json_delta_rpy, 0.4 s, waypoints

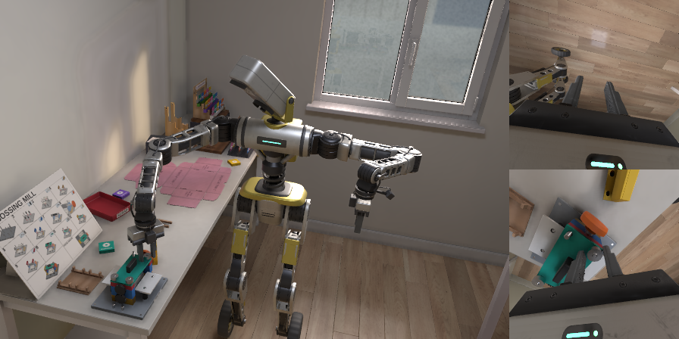R 576 -314 111, 1 0 -100, -78 63 -1, 33. L 330 369 229, 0 -2 -100, 100 0 0, 40. Base. Camera 1707 286 1072, -88 -19 -44, -24 97 6

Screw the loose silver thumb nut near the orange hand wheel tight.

{"right": {"position": {"x": 0.0, "y": -0.1, "z": 0.7}, "rotation": {"roll": -0.4, "pitch": 0.3, "yaw": 51.1}}, "left": {"position": {"x": 0.0, "y": 0.1, "z": 0.0}}, "base": {"forward": -0.1, "left": 0.0, "turn_left": 0.0}}
